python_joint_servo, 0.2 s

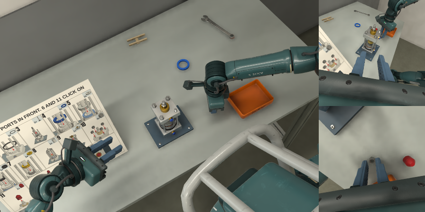R joints 97 40 -109 101 -87 74 -6, 463 -175 32, 0 0 -100, 91 -41 0, 18. L joints 87 81 -80 121 -49 44 -45, 422 180 223, 30 -83 -47, -94 -34 0, 28. Torso joints 337. Base. Camera 43 138 1019, 46 -14 -88, -47 -88 -11
right.servo_j([1.700, 0.704, -1.908, 1.764, -1.521, 1.299, -0.108])
right.gripper.move(0.018)
left.servo_j([1.512, 1.407, -1.405, 2.115, -0.852, 0.770, -0.777])
left.gripper.move(0.028)
torso.move(0.337)
base.move(0.000, 0.000, 0.000)

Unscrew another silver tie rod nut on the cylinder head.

right.servo_j([1.774, 0.666, -1.853, 1.745, -1.441, 1.387, 0.075])
left.servo_j([1.511, 1.407, -1.405, 2.115, -0.851, 0.770, -0.779])
